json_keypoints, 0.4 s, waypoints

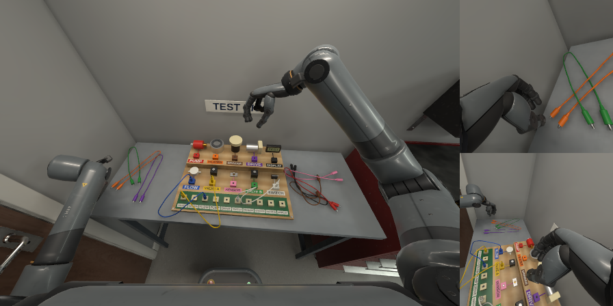R 540 -80 336, -24 25 -94, 70 72 1, 27, tips 17 25 124, 25 68 125, 6 68 124, -13 41 66. L 474 541 81, 0 0 -100, -66 -75 0, 21, tips 17 -28 123, 25 -66 124, 6 -65 125, -13 -40 67. Base. Head 0 49. Camera 129 0 643, 66 0 -75, 0 -100 0
{"right": {"points": [569.0, -109.4, 448.8, 523.8, -96.5, 336.0, 556.4, -63.1, 336.4], "thumb": [16.9, 25.2, 123.8], "index": [25.5, 68.4, 124.5], "middle": [5.6, 68.4, 124.5], "ring": [-13.1, 40.5, 66.2]}, "left": {"points": [474.5, 541.1, 200.7, 460.7, 525.6, 80.7, 487.8, 556.6, 80.7], "thumb": [17.0, -27.8, 123.3], "index": [25.2, -65.6, 124.3], "middle": [5.6, -65.3, 124.7], "ring": [-13.1, -40.1, 66.7]}, "base": [0.0, 0.0, 0.000], "head": [0.000, 0.848]}

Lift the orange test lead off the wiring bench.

{"right": {"points": [568.8, -109.2, 448.6, 523.7, -96.3, 335.7, 556.3, -62.8, 336.1], "thumb": [16.8, 24.9, 123.8], "index": [25.4, 68.6, 124.7], "middle": [5.6, 69.0, 124.6], "ring": [-13.3, 40.8, 66.2]}, "left": {"points": [495.5, 540.0, 141.5, 484.6, 522.9, 21.4, 504.8, 558.5, 21.5], "thumb": [17.0, -28.1, 123.0], "index": [25.1, -65.8, 124.3], "ring": [-13.1, -40.2, 67.0]}}
